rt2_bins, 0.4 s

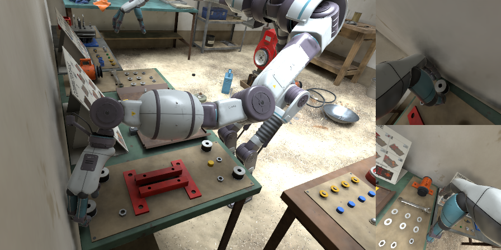R 623 -467 259, 0 0 -100, 99 -15 0, 119, tips 21 -14 152, 30 130 154, 6 130 155. L 980 407 39, 1 0 -100, -51 -86 -1, 55, tips 21 -20 153, 31 -94 154, 9 -96 154. Base. Camera 980 855 608, -43 -70 -57, -89 44 12

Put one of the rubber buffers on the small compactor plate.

0 128 128 128 128 128 128 0 128 128 128 128 128 128 128 128 128 129 128 123 128 128 128 158 128 125 128 129 133 128 128 132 128 128 128 128
